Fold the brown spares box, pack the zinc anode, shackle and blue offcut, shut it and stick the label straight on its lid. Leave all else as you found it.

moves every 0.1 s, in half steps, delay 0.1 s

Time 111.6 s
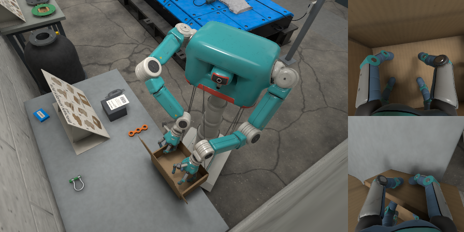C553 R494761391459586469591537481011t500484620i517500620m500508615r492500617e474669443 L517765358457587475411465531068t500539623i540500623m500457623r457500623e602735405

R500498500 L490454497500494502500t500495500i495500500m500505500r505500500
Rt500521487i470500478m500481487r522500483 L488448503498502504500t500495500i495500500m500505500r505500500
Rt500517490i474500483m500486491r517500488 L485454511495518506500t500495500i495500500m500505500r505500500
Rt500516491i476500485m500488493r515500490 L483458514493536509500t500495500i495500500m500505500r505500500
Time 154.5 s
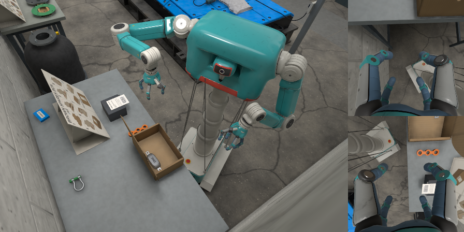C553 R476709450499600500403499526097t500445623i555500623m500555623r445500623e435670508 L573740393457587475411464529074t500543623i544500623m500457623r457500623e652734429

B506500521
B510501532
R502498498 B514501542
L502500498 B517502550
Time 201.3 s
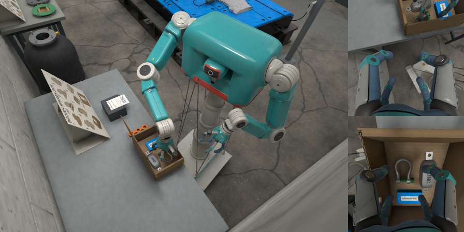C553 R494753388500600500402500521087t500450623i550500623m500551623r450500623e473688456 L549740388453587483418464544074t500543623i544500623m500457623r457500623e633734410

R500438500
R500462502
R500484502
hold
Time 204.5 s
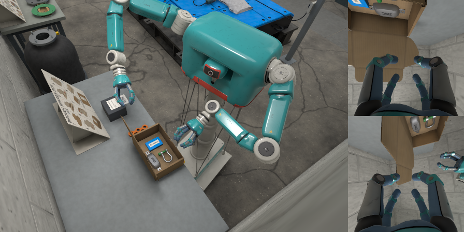C553 R447696416533546417572431491039t500474623i526500623m500527623r474500623e437629518 L512720382430544444569562462048t500531623i530500623m500470623r470500623e595688357

R462518460462462476500 L483498512455538469500e467444487
R470518461464476476500 L481500508453540469500
R482512474473488483500 L485498505453542467500
R495502491 L488496503453542467500
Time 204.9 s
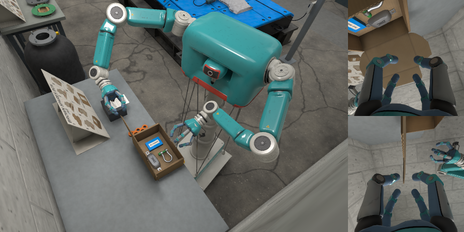C553 R440700408555519419559423522039t500474623i526500623m500527623r474500623e433647506 L507720384424542451562524425048t500531623i530500623m500470623r470500623e588676354

R500496500496500498500 L488496499453544469500e483432492
L487496493453544469500e484428494
L485494487455546467500e492426495
L488494481457546470500e494420497
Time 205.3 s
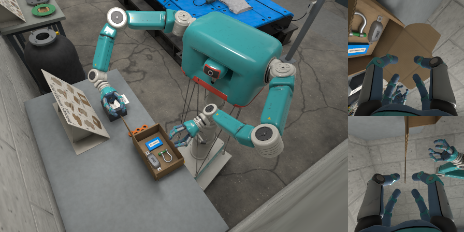C553 R440700408556517419558422524039t500474623i526500623m500527623r474500623e433648505 L505720383420544460538487409048t500531623i530500623m500470623r469500623e585664353

L490492475457548472500e500418500
L491490469457550472500
L492488459459552472500
L493488451460554474500
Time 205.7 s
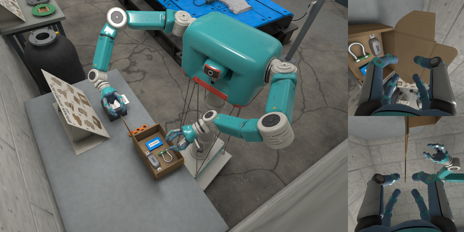C553 R440700408556517419558422524039t500474623i526500623m500527623r474500623e433648505 L502719377418551474497451413048t500531623i530500623m500469623r469500623e586647353

L491486445462556476500
L492484439466558479500
L493482429468560481500
L496482419469564485500
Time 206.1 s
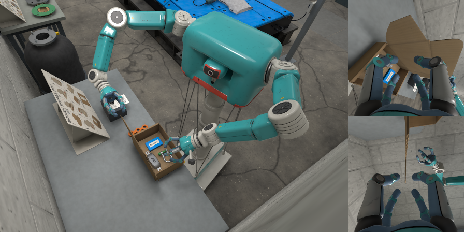C553 R440700408556517419558422524039t500474623i526500623m500527623r474500623e433648505 L499716362422562496450433446048t500531623i530500623m500469623r469500623e591631354

L496482415473566487500
L497480405475566490500
L499480407478560494500
L502484422484550498500
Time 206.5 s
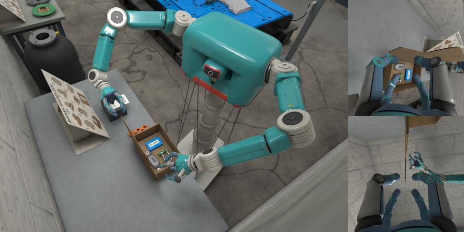C553 R440700408555517419559422524039t500474623i526500623m500527623r474500623e433648505 L499713344429569517429431485048t500531623i530500623m500469623r469500623e598639350

L503488450490536501500
L502492478496518502500
hold
hold
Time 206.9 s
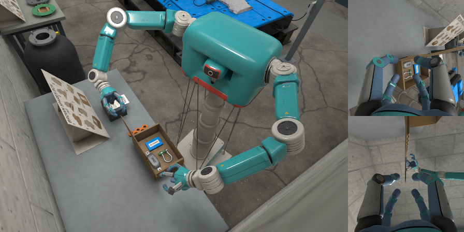C553 R440700408556517419558422524039t500474623i526500623m500527623r474500623e433648505 L499711335434570528428431506048t500531623i530500623m500469623r469500623e596650349

hold
hold
hold
L502496502
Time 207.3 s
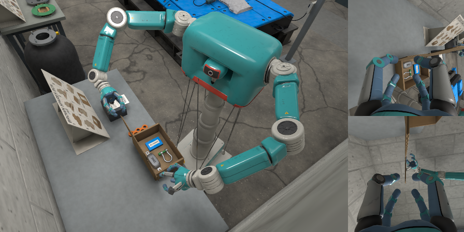C553 R440700408556517419558422524039t500474623i526500623m500527623r474500623e433648505 L499711335434570528428430505048t500531623i530500623m500469623r469500623e596650349

hold
L502496502
hold
hold
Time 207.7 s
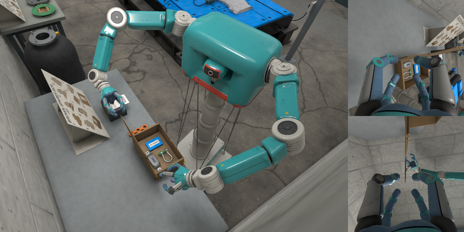C553 R440700408556517419558422524039t500474623i526500623m500527623r474500623e433648505 L499711335434570528428430505048t500531623i530500623m500469623r469500623e596650349

R512492481502500498500
R522490464
R526492456
R526498460
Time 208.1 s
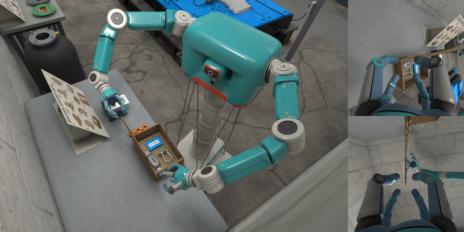C553 R444699402556517419558422523039t500474623i526500623m500527623r474500623e434648501 L499711335434570528428430505048t500531623i530500623m500469623r469500623e596650349

R526502464
R523504470
R516502481
hold
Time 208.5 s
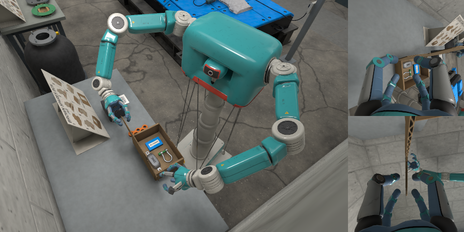C553 R448700395556517419558422523039t500474623i526500623m500527623r474500623e435650496 L499711335434570528428430505048t500531623i530500623m500469623r469500623e596650349

hold
Rt500505500i496500500m500496500r504500500
Rm500495500r505500500
Rt500506500i496500500
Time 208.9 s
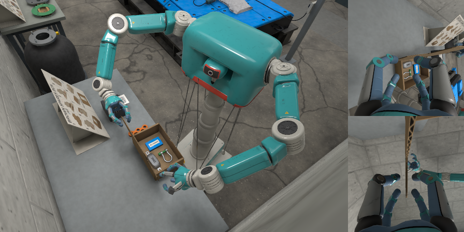C553 R448700395556517419558422523036t500476623i525500623m500525623r475500623e435650496 L499711335434570528428430505048t500531623i530500623m500469623r469500623e596650349

Rt500506500i496500500m500495500r505500500
Rt500505500i496500500m500495500r505500500
Rt500506500i496500500m500495500r505500500
Rt500506500i495500500m500495500r505500500
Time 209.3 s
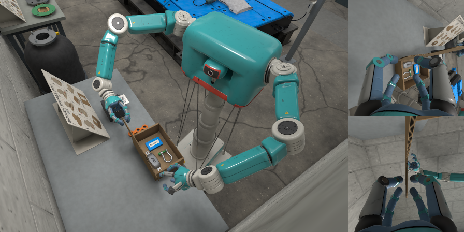C553 R448700395556517419558422523023t500483623i520500623m500520623r481500623e435650496 L499711335434570528428430505048t500531623i530500623m500469623r469500623e596650349

Rt500505500i495500500m500495500r505500500
Rt500506500i495500500m500495500r505500500
Rt500506500i495500500m500495500r505500500
Rt500506500i495500500m500495500r505500500
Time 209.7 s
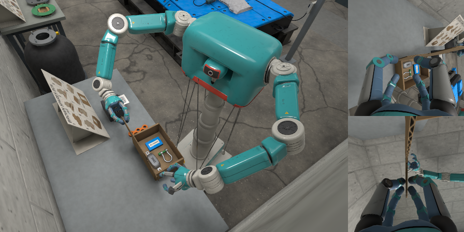C553 R448700395556517419558422523011t500490624i515500623m500514623r486500623e435650496 L499711335434570528428430505048t500531623i530500623m500469623r469500623e596650349

Rt500506500i495500500m500494500r506500500
Rt500501500i495500500m500499500r506500500
Rt500500499i500500499r506500500
Ri500500499r507500499
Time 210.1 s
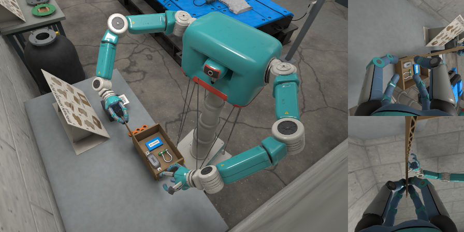C553 R448700395556517419558422523006t500492625i512500624m500512624r491500624e435650496 L499711335434570528428430505048t500531623i530500623m500469623r469500623e596650349

Rt500516491i482500489m500480489r518500488
Rt500527482i466500475m500466474r531500473
Rt500533472i459500461m500459459r538500457
Ri462500463m500461461
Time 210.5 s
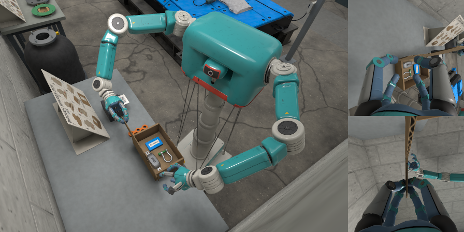C553 R448700395556517419558422523000t500495623i509500622m500508623r494500623e435650496 L499711335434570528428430505048t500531623i530500623m500469623r469500623e596650349

hold
Rr537500459
Rm500462462
hold
R504496504498500502500
R517496514486500519500e496494520
R532496523472502539500
R541498528465502549500
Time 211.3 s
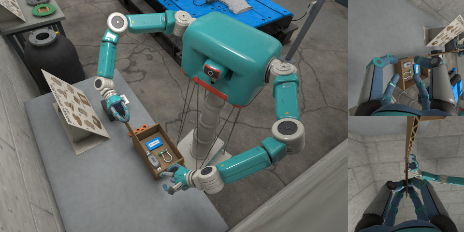C553 R450700396554517418565430528000t500495623i509500622m500508623r494500623e435650497 L499711335434570528428430505048t500531623i530500623m500469623r469500623e596650349

R543502530465500551500
R539506528465498551500
R538512526463500553500
R538514526463500553500
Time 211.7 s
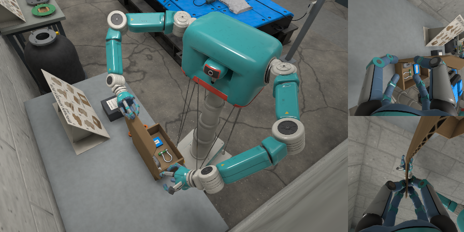C553 R459701402548515414585468542000t500495623i509500622m500508622r494500623e433655509 L499711335434570528428430505048t500531623i530500623m500469623r469500623e596650349

R536518526465500553500t500532471i463500464m500463463e502558538
R532522523463500553500e506564537
R530524521463498553500e512576537
R528526521463498551500e517576534
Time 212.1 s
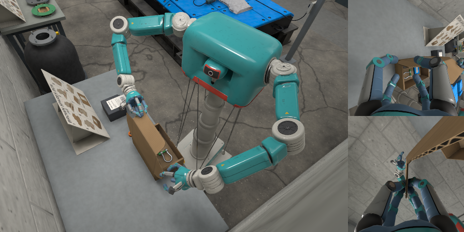C553 R467706407543509410587520544000t500495623i509500622m500508622r494500623e434671520 L499711335434570528428430505048t500531623i530500623m500469623r469500623e596650349

R526530519463498551500e519572528
R525532516463500553500e522570524
R521532516465500553500e524566520
R517534514465498551500e525560516
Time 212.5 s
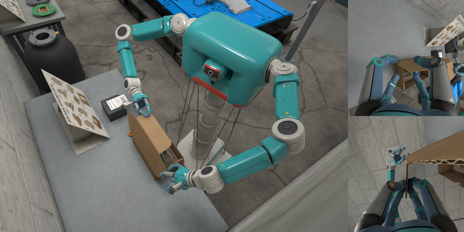C553 R472711411542503409573558536000t500495623i509500622m500508622r494500623e437682525 L499711335434570528428430505048t500531623i530500623m500469623r469500623e596650349

R515534512465498551500e525554510
R513534509465498551500e523548506
R509536507465498551500e524544502
R506536505465498551500t499532470i463499465m499463464r538499459
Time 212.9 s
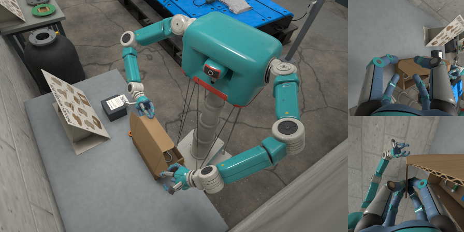C553 R476719413544496410539591515000t500495623i509500622m500508623r494500623e443696528 L499711335434570528428430505048t500531623i530500623m500469623r469500623e596649349

R504534504467498553500
R502534502467498553500
R500532502467498551500
R498530500467498551500
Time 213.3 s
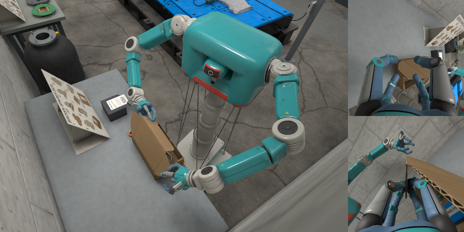C553 R476725413546492412505600493000t500495623i509500622m500508623r494500623e447702528 L499711335434570527428430505048t500531623i530500623m500469623r469500623e596649349

R494528497469498551500
R492526495469498553500
R492522495471498545500t499527479i470499476m499469475r532499471e525532488
R494502495495498508500t500510494i488500493m500488493r513500492e514518497
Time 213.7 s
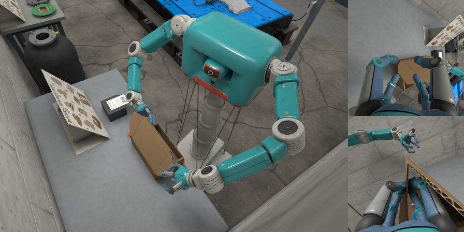C553 R475731412550490414468590470000t500495623i509500622m500508623r494500623e451708526 L499711335434570527428430505048t500531623i530500623m500469623r469500623e596649349

R496480498521500468500t500499500i500500499m500501500r499500500
R496470498531500451500t500498500i502500500m500502500r498500500
R496470498534500445500t500500499i499500500m500500499r501500500
R494468497534502445500t500500499i500500499m500500499r500500499
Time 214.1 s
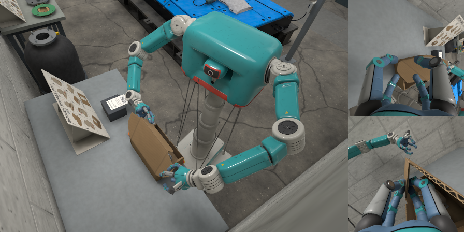C553 R474727412548490413490598483005t500492624i511500623m500510623r491500624e452709526 L499711336434570527428430505048t500531623i530500623m500469623r469500623e596650349

R494468499533502447500t500493499i505500499m500506499r494500499
R492468501533502447500t500483499i517500499m500516500r484500498e471458505
R488466503535502447500t500478498i522500500m500521500r478500498e470454503
R488466501535500447500t500486500i514500501m500513501r480500498e474454503
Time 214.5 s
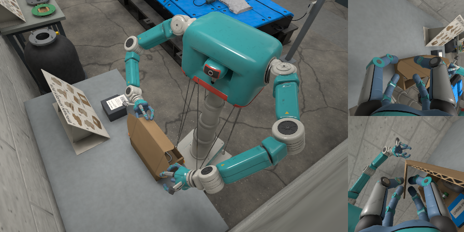C553 R472720411543494410531595508023t500481623i519500622m500518622r482500623e446702528 L499711335434570528428430505048t500531623i530500623m500469623r469500623e596650349

R490466503533500447500t500495501i504500501m500505501r485500498e476454502
R489466505531500453500t500501501r494500500
R487470513528500457500m500499500r503500501
R477472532526500460500r507500502
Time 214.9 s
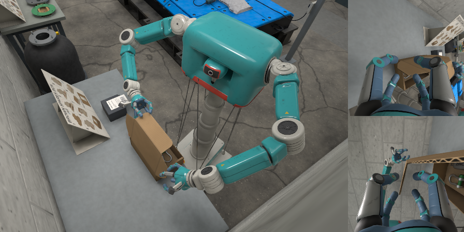C553 R469714412541500409564571529041t500472623i528500623m500527623r466500621e441691528 L499711335434570528428430505048t500531623i530500623m500469623r469500623e596649349

R469472551526500464500t500497500i503500500m500503500r503500501
R469476549522502478500
R470486537520502496500
R464494521526502523500
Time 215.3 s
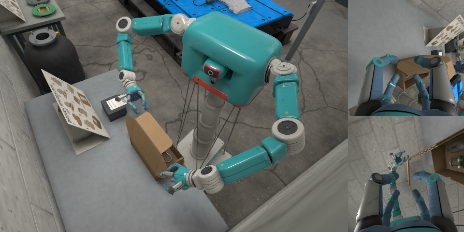C553 R462709421540508409578550538046t500470623i529500623m500529623r470500623e437677535 L499711336434570528428430505048t500531623i530500623m500469623r469500623e596650349

R459498510530504543500
R459500508529504549500
R461500508528504547500
R463500508528504545500
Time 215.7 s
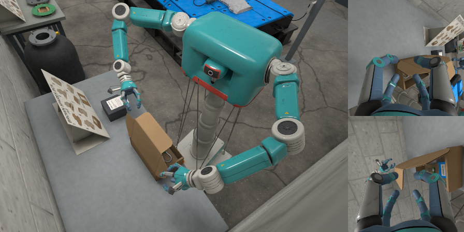C553 R453710424530538412562562548047t500470623i530500623m500530623r470500623e434658535 L499711335434570528428430505048t500531623i530500623m500469623r469500623e596649349

R465500507526504541500
R465500505524504541500
R465502507528504545500
R461502508530504547500
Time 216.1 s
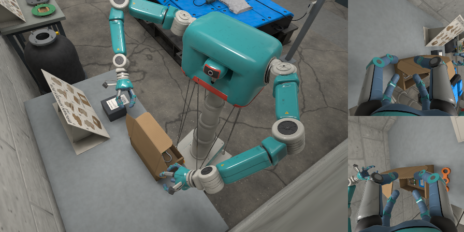C553 R443711425508563423540568561047t500470623i530500623m500530623r470500623e436632523 L499711335434570527428430505048t500531623i530500623m500469623r469500623e596649349

R469498507523504534500
R485496505510502517500
hold
hold
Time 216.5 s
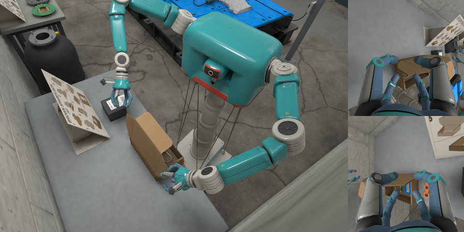C553 R439711426496571430531568567047t500470623i530500623m500530623r470500623e439622515 L499711335434570528428430505048t500531623i530500623m500469623r469500623e596649349

hold
hold
hold
R504498502
